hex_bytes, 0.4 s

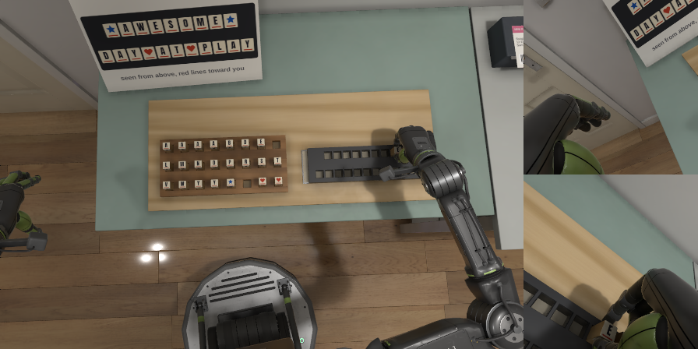R 337 1001 217, 0 100 -1, -4 1 100, 6, tips 16 31 124, 16 60 126, 7 45 63, -11 43 56, -22 42 51. L -459 816 60, 0 100 0, 20 0 -98, 96, tips 15 12 123, 21 -106 124, 4 -106 125, -13 -107 122, -28 -104 102. Base. Camera 1060, -1 99 15, 100 1 0

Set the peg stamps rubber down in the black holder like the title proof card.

7F88087D7800800800CBE7F17298107E58F58068007F38358037FD82B8087E781A800800800800800800000800800800800800800800800800800800800800800800800800800
